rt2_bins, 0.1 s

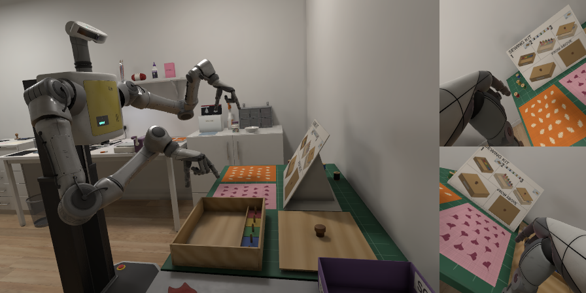R 541 -85 106, 26 0 -97, 97 0 26, 74, tips 9 -10 133, 17 112 134, 7 47 80, -11 43 71. L 581 342 340, 0 0 -100, -100 0 0, 74, tips 9 10 133, 17 -112 134, 7 -47 80, -11 -44 71. Base. Camera 820 -1007 430, -21 96 -21, 98 20 -8

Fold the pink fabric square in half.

0 128 128 127 128 128 128 89 129 132 129 127 121 130 128 128 128 128 128 128 127 125 124 128 127 128 89 129 124 129 128 135 129 128 128 128 128 128 128 128 128 128
